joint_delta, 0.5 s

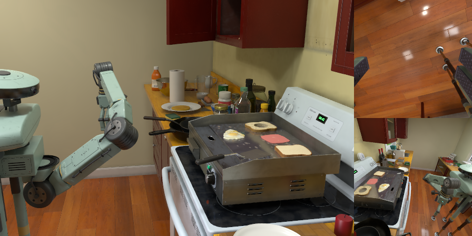R joints 14 122 -52 97 -55 116 124, 489 275 153, 9 4 -99, -38 -92 -7, 120. Torso joints 503. Base. Camera 478 -1314 627, 18 95 -27, 98 -19 0

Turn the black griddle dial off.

R502497499507499496502500 T549
